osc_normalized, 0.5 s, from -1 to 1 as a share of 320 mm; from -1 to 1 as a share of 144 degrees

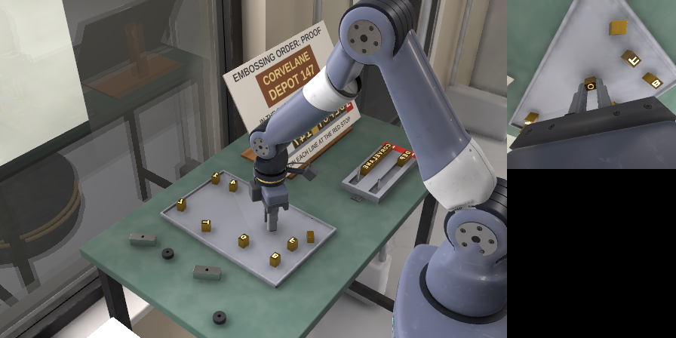R 470 -122 30, 0 -1 -100, -54 84 -1, 20. Base. Camera 212 780 874, 25 -76 -60, -95 -30 -2

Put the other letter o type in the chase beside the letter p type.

[-0.041, -0.050, 0.132, 0.000, 0.001, 0.014, 0.74, 0.000, 0.000, 0.000]
